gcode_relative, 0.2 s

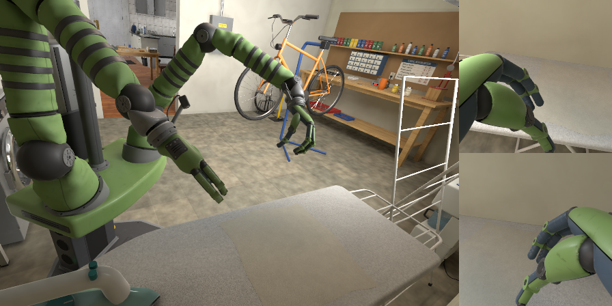R 521 -196 1048, 44 38 -81, 71 -71 5, 48, tips 15 9 146, 23 72 143, 6 72 143. L 677 120 1053, -24 -54 -81, -90 44 -3, 48, tips 15 -9 146, 23 -72 144, 6 -73 144. Camera 647 -620 1371, -20 86 -46, 95 28 12

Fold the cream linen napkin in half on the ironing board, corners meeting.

T1 G91 G1 X0.9 Y28.4 Z-23.0 A-2.0 B1.7 C-1.2 S48.4
T2 G91 G1 X19.6 Y-17.8 Z-24.2 A2.0 B-1.9 C-7.0 S48.7
